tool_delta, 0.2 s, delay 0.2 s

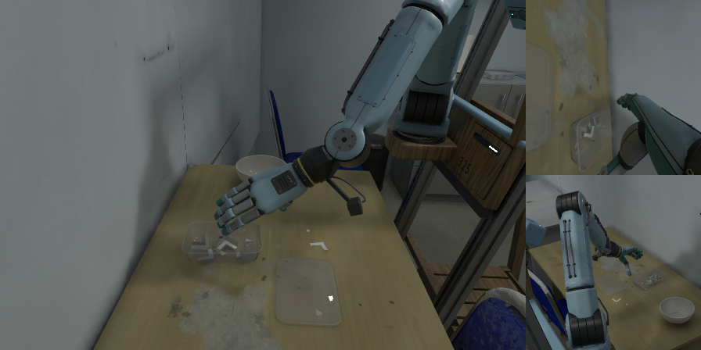R -8 414 617, -41 80 43, -77 -6 -63, 96, tips 15 -28 114, 21 119 116, 4 120 116, -12 121 113, -28 117 92. Camera 524, 1 45 89, 100 -2 0

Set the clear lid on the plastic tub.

R569483464525500533500t500502501i500501500m500501500r500500500l500500500
